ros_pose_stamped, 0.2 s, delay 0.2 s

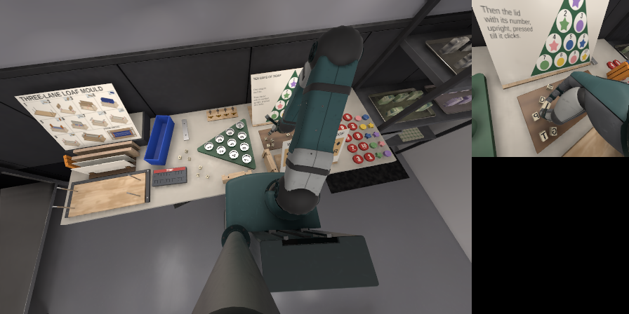R 471 -61 89, 2 39 -92, 69 -68 -27, 5, tips 16 32 124, 16 61 125, 7 44 66. Base. Head -3 68. Camera -4 170 893, 37 -2 -93, -5 -100 0
pose: {position: {x: 0.4711, y: -0.0605, z: 0.0886}, orientation: {x: -0.912, y: -0.361, z: -0.082, w: 0.179}}
gripper: {position: 0.0052}
thumb: {thumb_x: 0.0155, thumb_y: 0.0320, thumb_z: 0.1238}
index: {index_x: 0.0163, index_y: 0.0608, index_z: 0.1249}
middle: {middle_x: 0.0068, middle_y: 0.0436, middle_z: 0.0658}
base: {forward: 0.0000, left: 0.0000, turn_left: 0.000}
head: {pan: -0.046, tilt: 1.187}

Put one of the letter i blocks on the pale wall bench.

pose: {position: {x: 0.4314, y: 0.0307, z: 0.0929}, orientation: {x: -0.890, y: -0.395, z: -0.084, w: 0.212}}
gripper: {position: 0.0000}
thumb: {thumb_x: 0.0169, thumb_y: 0.0410, thumb_z: 0.1216}
index: {index_x: 0.0175, index_y: 0.0516, index_z: 0.1218}
middle: {middle_x: 0.0068, middle_y: 0.0446, middle_z: 0.0628}
